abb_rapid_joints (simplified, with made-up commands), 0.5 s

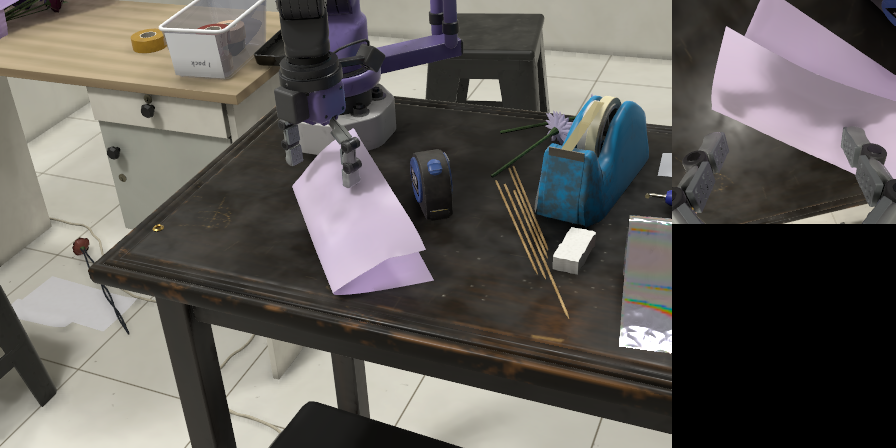R joints 25 1 141 0 38 39, 185 -84 48, 1 0 -100, 90 44 1, 82. Camera 1112 -337 572, -82 23 -53, 33 94 -10
MoveAbsJ [24.8,1.1,141.0,-0.4,37.6,39.3], v10, fine, tool0;
g_MoveTo 81.6;

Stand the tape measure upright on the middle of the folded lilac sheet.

MoveAbsJ [12.7,-11.8,135.6,-0.5,56.0,18.6], v200, fine, tool0;
g_MoveTo 82.0;
